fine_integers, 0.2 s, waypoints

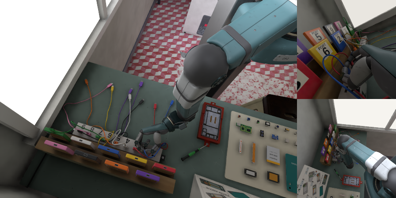R 286 -445 856, 83 -46 -32, -48 -88 1, 0, tips 20 37 105, 21 51 108, 7 43 68. Base. Camera 414 -503 1599, -43 14 -89, 18 98 7
28619,-44501,85575,22647,-5712,16272,0,2039,3698,10497,2055,5094,10763,677,4348,6785,0,0,0

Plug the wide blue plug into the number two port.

28643,-44283,85415,22704,-5756,16255,8,1856,4115,10309,2067,4579,10365,676,4347,6920,-17,0,3
